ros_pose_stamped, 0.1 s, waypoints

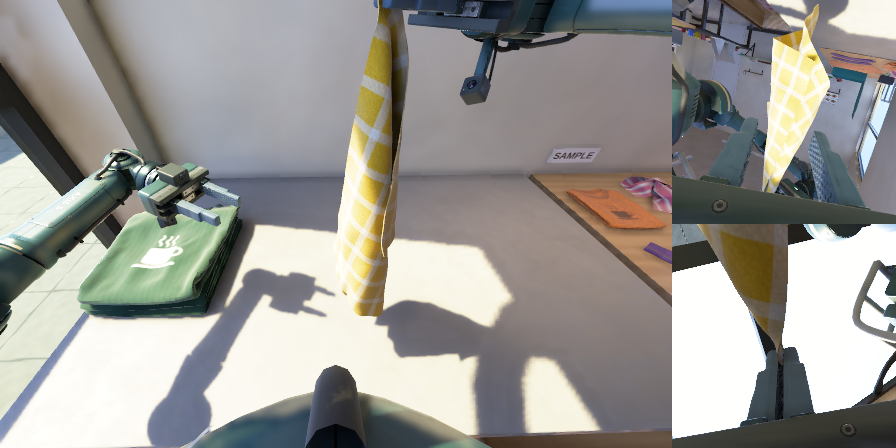R 402 -49 1342, -51 86 5, -86 -51 0, 2. L 470 197 1060, -36 -92 -17, 93 -36 0, 46. Base. Head 0 41. Camera 113 0 1339, 75 0 -66, 0 -100 0
right_pose: {position: {x: 0.4017, y: -0.0486, z: 1.3423}, orientation: {x: -0.600, y: 0.340, z: 0.629, w: 0.358}}
right_gripper: {position: 0.0024}
left_pose: {position: {x: 0.4697, y: 0.1969, z: 1.0602}, orientation: {x: 0.631, y: 0.434, z: -0.532, w: 0.362}}
left_gripper: {position: 0.0459}
base: {forward: 0.0000, left: 0.0000, turn_left: 0.000}
head: {pan: -0.001, tilt: 0.722}

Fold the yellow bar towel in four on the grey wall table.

right_pose: {position: {x: 0.3921, y: -0.0476, z: 1.3424}, orientation: {x: -0.627, y: 0.314, z: 0.637, w: 0.321}}
right_gripper: {position: 0.0031}
left_pose: {position: {x: 0.4727, y: 0.1918, z: 1.0618}, orientation: {x: 0.630, y: 0.409, z: -0.552, w: 0.362}}
base: {forward: -0.0002, left: 0.0000, turn_left: 0.000}
head: {pan: -0.001, tilt: 0.735}
